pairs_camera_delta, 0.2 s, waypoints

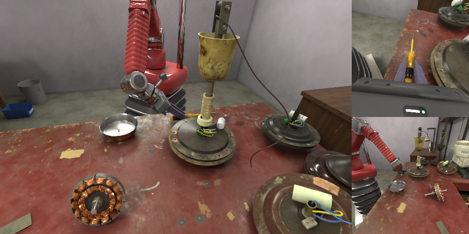R 33 -5 816, 68 43 59, 33 55 -77, 23. Camera 479, 4 -82 -57

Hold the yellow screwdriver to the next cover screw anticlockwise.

position x=+3 y=-32 z=-20 rotation rx=-2.0 ry=-2.5 rz=-0.9 grip=-22
